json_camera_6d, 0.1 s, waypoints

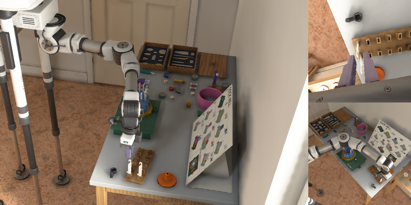R -100 202 1619, -6 80 60, 24 -57 79, 16. Base. Camera 1272, 5 -80 -59
{"arm": {"position": [-0.100, 0.202, 1.619], "rotation": [-0.969, -0.191, 0.156, 0.239, -0.569, 0.787], "gripper": 0.016}, "base": [0.000, 0.000, 0.000]}

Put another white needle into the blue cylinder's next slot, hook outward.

{"arm": {"position": [-0.099, 0.210, 1.618], "rotation": [-0.964, -0.197, 0.178, 0.259, -0.561, 0.786], "gripper": 0.016}, "base": [0.000, 0.000, 0.000]}
